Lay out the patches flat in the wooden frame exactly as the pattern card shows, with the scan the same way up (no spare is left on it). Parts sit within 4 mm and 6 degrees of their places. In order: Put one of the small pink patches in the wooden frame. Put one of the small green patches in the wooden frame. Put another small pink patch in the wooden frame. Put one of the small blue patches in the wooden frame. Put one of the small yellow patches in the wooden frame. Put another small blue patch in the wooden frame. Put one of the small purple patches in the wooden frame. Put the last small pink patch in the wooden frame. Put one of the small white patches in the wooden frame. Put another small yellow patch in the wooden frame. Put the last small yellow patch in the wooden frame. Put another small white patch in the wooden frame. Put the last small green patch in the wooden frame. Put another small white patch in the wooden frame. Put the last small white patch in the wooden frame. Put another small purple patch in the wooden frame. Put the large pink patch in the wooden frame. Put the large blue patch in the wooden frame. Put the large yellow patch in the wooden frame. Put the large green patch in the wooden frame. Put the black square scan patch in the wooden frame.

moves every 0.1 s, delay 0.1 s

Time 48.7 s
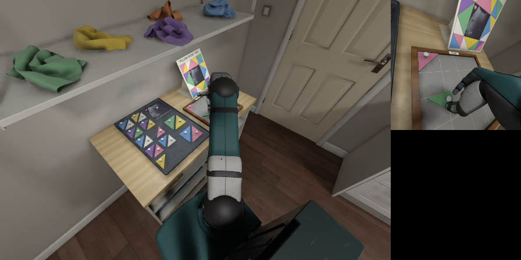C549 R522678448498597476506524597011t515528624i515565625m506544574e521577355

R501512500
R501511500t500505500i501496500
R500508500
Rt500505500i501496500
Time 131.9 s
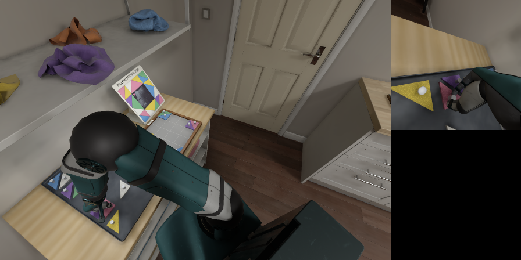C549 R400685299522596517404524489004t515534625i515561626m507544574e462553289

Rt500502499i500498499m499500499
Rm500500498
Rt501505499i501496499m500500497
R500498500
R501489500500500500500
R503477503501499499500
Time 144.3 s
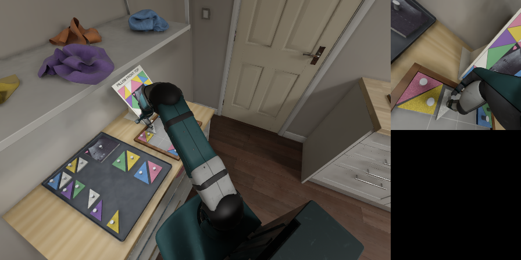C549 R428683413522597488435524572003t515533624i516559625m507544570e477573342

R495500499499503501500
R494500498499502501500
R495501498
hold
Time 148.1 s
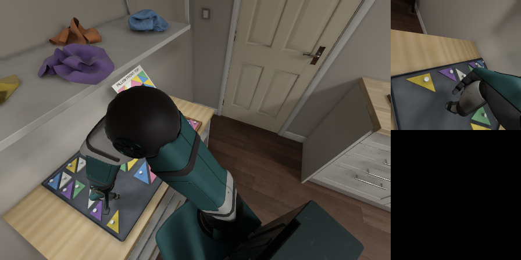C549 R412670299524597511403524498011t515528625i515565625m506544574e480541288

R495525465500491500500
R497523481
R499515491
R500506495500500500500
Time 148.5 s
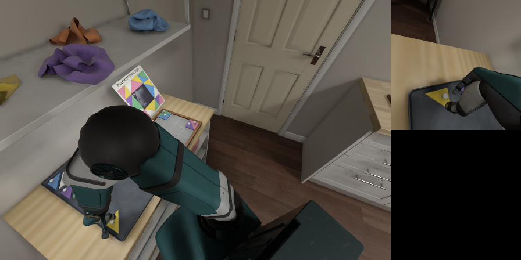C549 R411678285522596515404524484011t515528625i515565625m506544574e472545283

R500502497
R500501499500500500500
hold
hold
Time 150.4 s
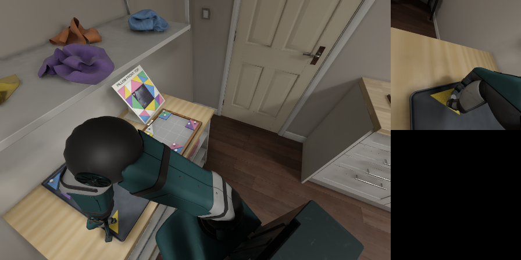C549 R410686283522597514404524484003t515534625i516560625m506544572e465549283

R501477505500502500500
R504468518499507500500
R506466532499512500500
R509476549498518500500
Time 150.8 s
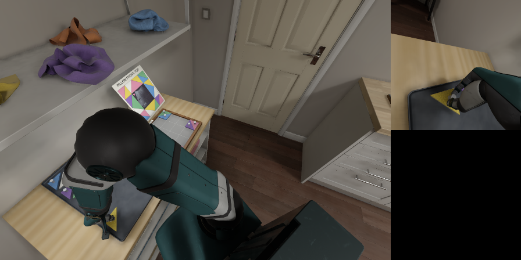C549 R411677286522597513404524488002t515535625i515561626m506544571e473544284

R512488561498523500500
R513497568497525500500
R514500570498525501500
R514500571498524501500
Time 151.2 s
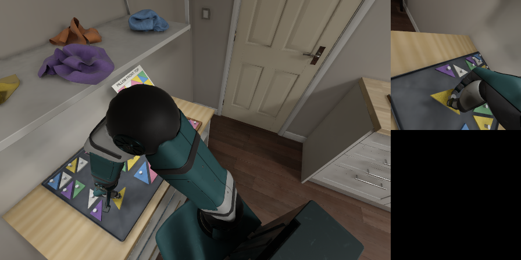C549 R415671308524597502404523516002t515535625i515561626m506544571e480541291

R515500571498524501500
R516501571498524501500
R516501571498523501500
R516500571498523502500
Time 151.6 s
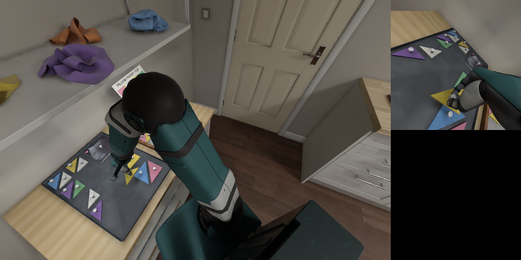C549 R420671334521597490415523547002t515535625i515561626m506544571e481543302

R517500571499522502500
R517501570499521502500
R517501570499520502500
R517501570499519502500
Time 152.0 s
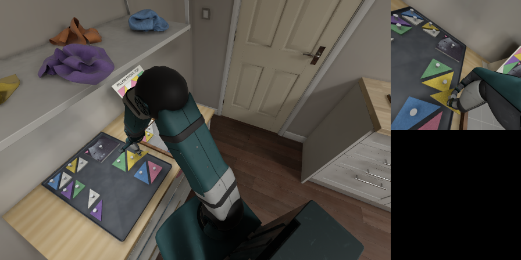C549 R426671362514597482433523571002t515535625i515561626m506544571e482546313

R517500569499518502500
R517500568499518502500
R517501568499517503500
R517501568499517503500
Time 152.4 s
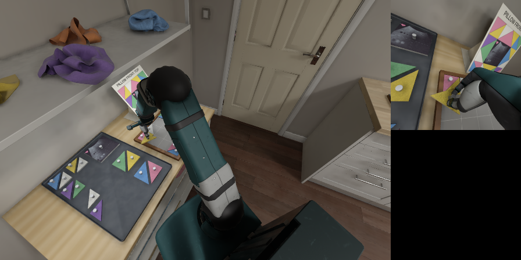C549 R432670389506597476454524585002t515535625i515561626m506544571e484553326

R516501568499516503500
R516502567500515503500
R515505563500514503500
R513517549500510502500
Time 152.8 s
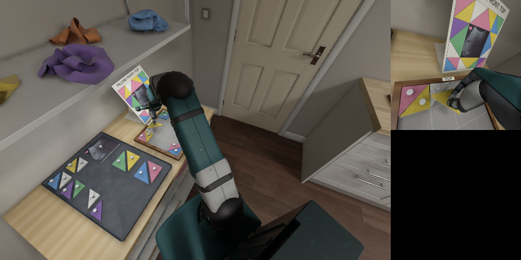C549 R438671416496596474474524593002t515535625i515561626m506544571e485564339

R508528533500506501500
R503529517501503501500t501503499m500500499
R499522506
R499513500
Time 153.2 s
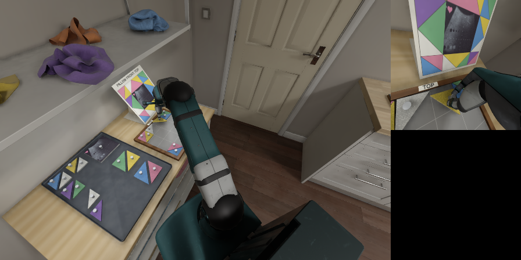C549 R441679431492596474483525595002t515535625i515561626m506544571e485577348

R499507499
hold
hold
R500501500
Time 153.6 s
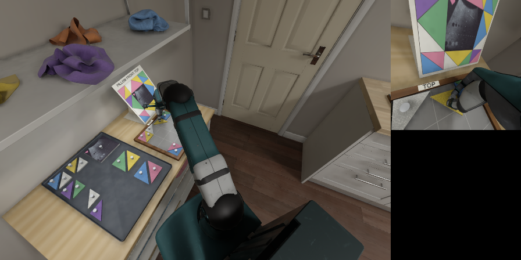C549 R441683431491596475483524596002t516535625i515560626m506544570e485579350

hold
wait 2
R498501502500499499500
R496500504500497499500
R495500506500496499500
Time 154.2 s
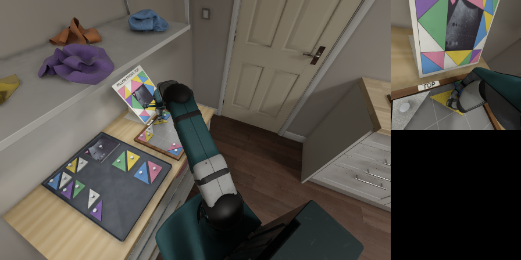C549 R440683432492596475483524596002t516534625i516560625m506544570e485579350

R494500507500497499500
R494500506500498499500
R494501506500498499500
hold
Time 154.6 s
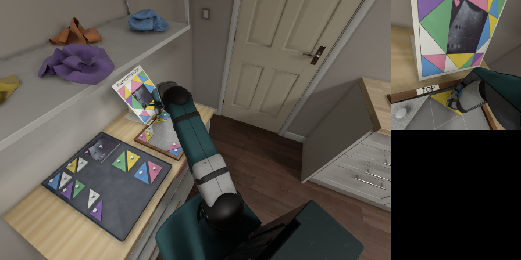C549 R438683434495596474479524595003t516534625i516560625m506544570e483582351

R498501502
hold
hold
hold
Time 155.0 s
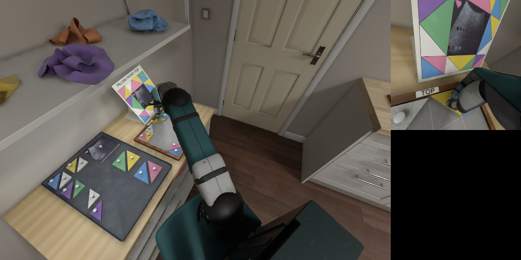C549 R437683435495596474478524594003t516534625i516560625m506544570e483584352

Rt500502500i500499500
Rt500499500i500499500
Rt500498500i500502500
Rt500496500i499504500
R500500500t500496500i499505500
hold
Ri499504500
Ri500504500
hold
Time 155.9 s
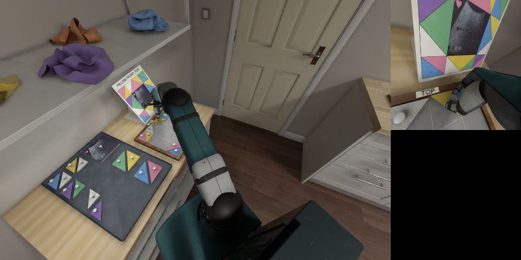C549 R437683435495596474478524594010t515529625i515564625m506544570e483584352

hold
R500495500t500498499i500504500m500500502
R500484500t500499499
R494473495501497500500i499500500m500500502
R483465486502493499500i500498500m500500502
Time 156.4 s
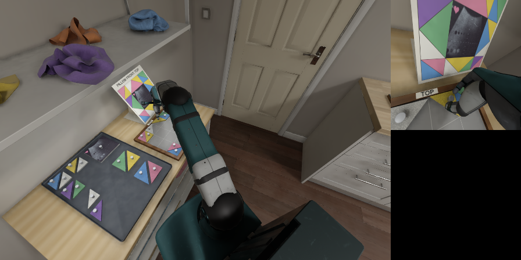C549 R437679435495597474478524594013t515528624i516568625m506544572e483582351

R469470475503487498500
R456483465504482497500i500498500
R449496458504478497500m500500501
R446500456505477497500
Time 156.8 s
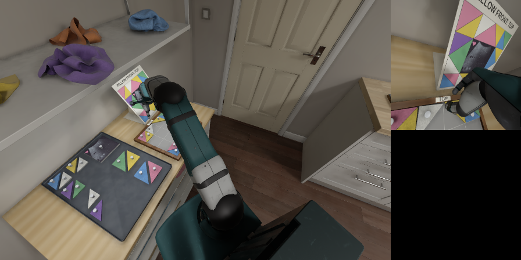C549 R423669424503598479459520589012t515528624i515566625m506544574e479574344

R445500455505477497500
R445499455505477497500
R446500454505477498500
R446500454506478498500
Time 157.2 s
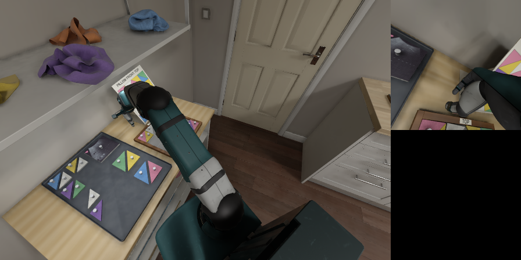C549 R401669407513599489432517572011t515528624i515566625m506544574e470572336

R446500454506478498500
R446500454506478498500
R446500454506478499500
R447501453507478499500
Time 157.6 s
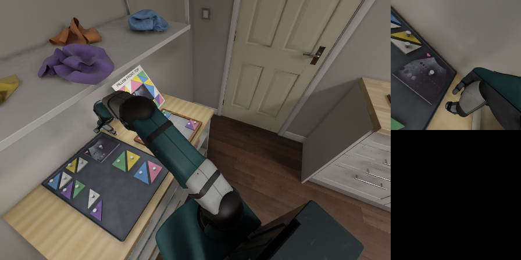C549 R379669389518598503413514548011t515528624i515566625m506544574e460574328

R447500453507478499500
R448500454507479499500
R448500454507479500500
R448501454507480500500
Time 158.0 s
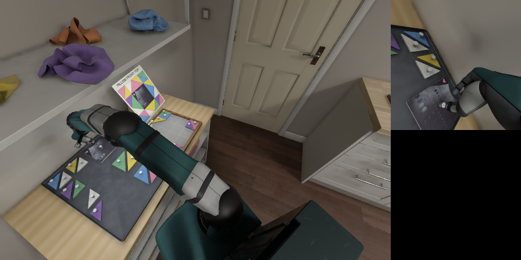C549 R357669371516597518403513519011t515528624i515566625m506544574e450580320

R449504455507481500500
R452511457507482500500
R462519466506485501500
R477526478504491501500
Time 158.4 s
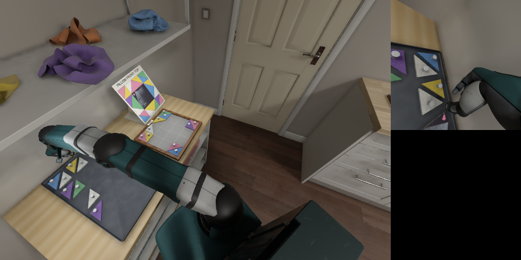C549 R337672354510595531401513493011t515528624i515566625m506544574e441594312

R489524490
R496515496500499501500
R499506498
R500501499
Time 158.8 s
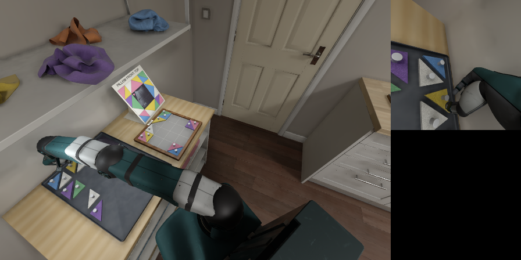C549 R332680350508594534401512488011t515528624i515566625m506544574e437606310

R500500500500500500500
hold
hold
hold
R500505500
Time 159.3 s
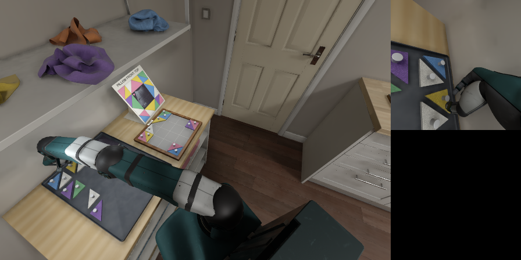C549 R332680350508594534401512488011t515528624i515566625m506544574e437606310

R500510500
R501513501
R501511501t500504500i500496500
R500507500
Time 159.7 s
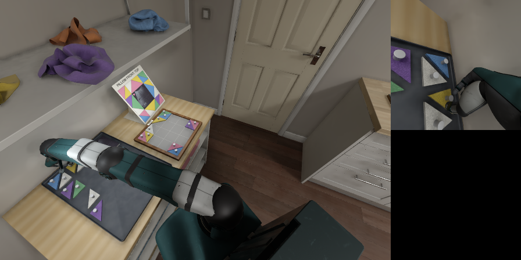C549 R332684350508594534402512488011t515528624i515566625m506544574e437608310

R500503500t500504500i500495500
R500502500t500504500i501495500
Ri501495500
Rt500504500i501495500
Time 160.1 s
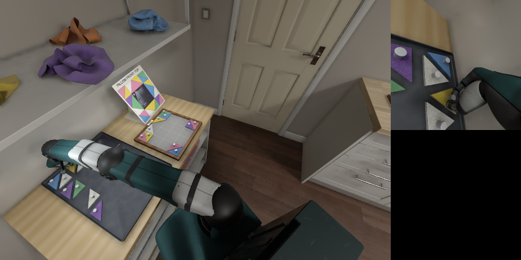C549 R332686350508594534401512488004t516533624i516560626m506544574e437609310

Rt500501499i500498499
Ri500498499m500500498
Rm500500497
R501498500t500503500
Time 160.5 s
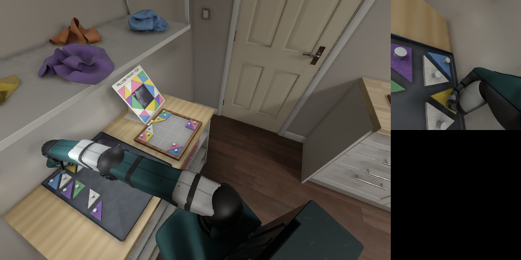C549 R332686350508594534401512488004t515532624i516559625m506544573e437610310

R502488501t500503500
R504476503500501500500
R514466510498505501500
R526465519497509501500
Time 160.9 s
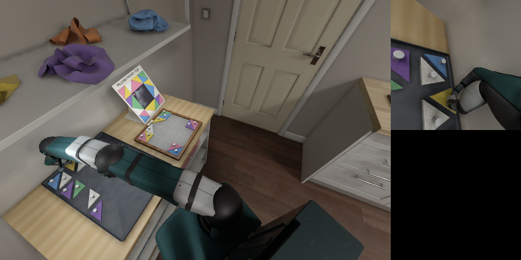C549 R334680351508594533401512489003t515533624i516559625m506544571e437605310

R540474530496512501500
R549488536495515500500
R553497539494517501500
R554499541494518501500
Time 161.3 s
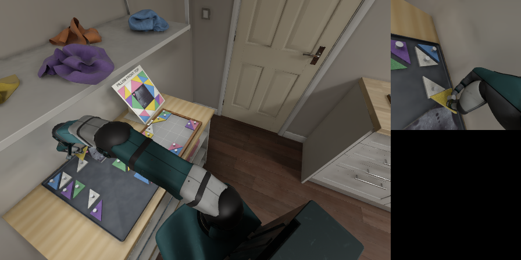C549 R351671363512596526401510507003t515533624i516559625m506544571e445584314

R555499541495518501500
R556499541495518501500
R556500541495519502500
R555500542495519502500
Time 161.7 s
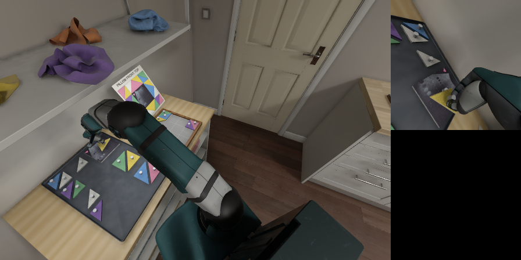C549 R374671378514598515406509532003t515533624i516559625m506544571e456573321

R555500542495519502500
R556500542495520502500
R556499541496520503500
R556500541496520503500
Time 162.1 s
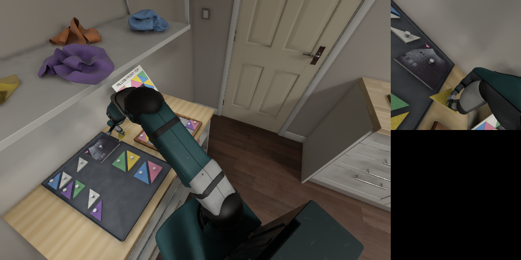C549 R396671394513599504418508557003t515533624i516559625m506544571e466567327

R557499541496520503500
R557500541496520503500
R557500541496520503500
R557500541496520503500
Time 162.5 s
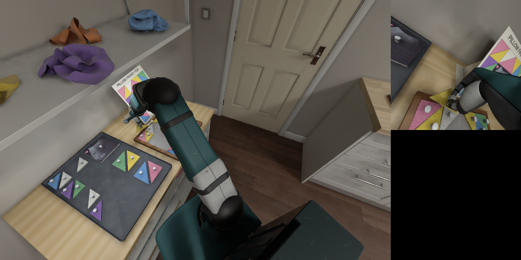C549 R419671410508600495438509578003t515533624i516559625m506544571e476564334

R557500540497520503500
R558500540497520504500
R558500540497520504500
R557501539497520504500
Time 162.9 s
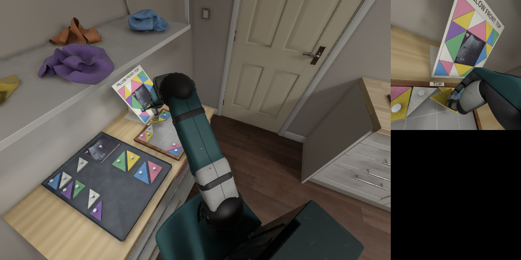C549 R442671426500599489463510592003t515533624i516559625m506544571e486565340

R553506536498518504500
R546511531499515503500
R530520520499510502500
R513524509
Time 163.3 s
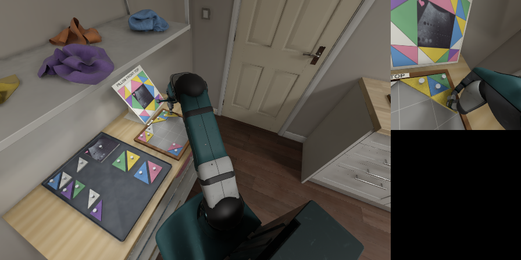C549 R461674439492599487486512598003t515533624i516559625m506544571e495569347

R501522502
R498516500
R498510499t501502499m500500499
R498505500501499500500
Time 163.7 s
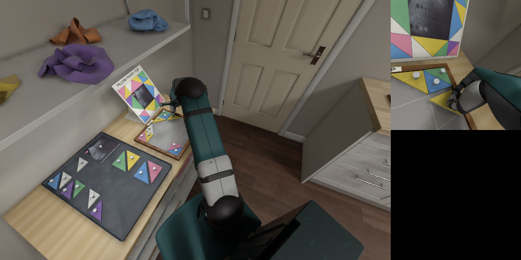C549 R462683440491599486488513598003t515534624i516559625m506544571e495575351

R499502500
hold
hold
hold
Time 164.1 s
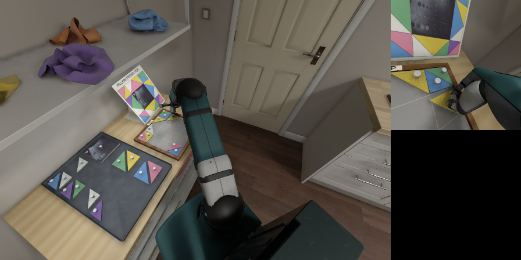C549 R462683440491599487487512598003t516533624i516558625m506544571e495575352

R499500501500502501500
R499500502499503502500
R499501504499504502500
R499501505500504502500
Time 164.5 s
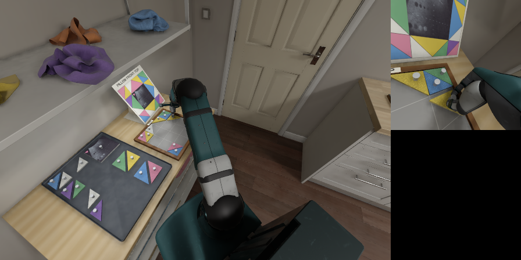C549 R462683441489599487489512599003t516533624i516558625m506544571e495576352

R498500506500503502500
R498500505500502501500t500503500
R499500504
R499500502
